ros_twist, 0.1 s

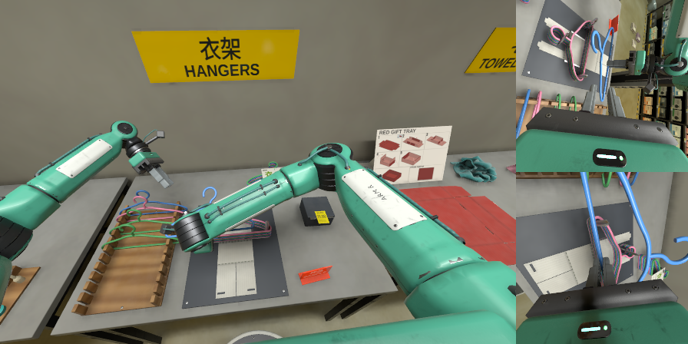R 478 120 162, 48 0 -88, 88 1 48, 6. L 608 255 282, -49 -57 -66, -80 -1 60, 22. Base. Camera 140 -6 743, 73 -8 -68, -11 -99 0

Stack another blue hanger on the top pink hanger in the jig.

right_twist: {linear: {x: 0.046, y: -0.067, z: -0.032}, angular: {x: 0.01, y: 0.51, z: -0.09}}
right_gripper: {position: 0.000}
left_twist: {linear: {x: -0.023, y: 0.225, z: -0.050}, angular: {x: -0.04, y: -0.75, z: 0.00}}
left_gripper: {position: 0.022}
cmd_vel: {linear: {x: 0.000, y: 0.000}, angular: {z: 0.00}}
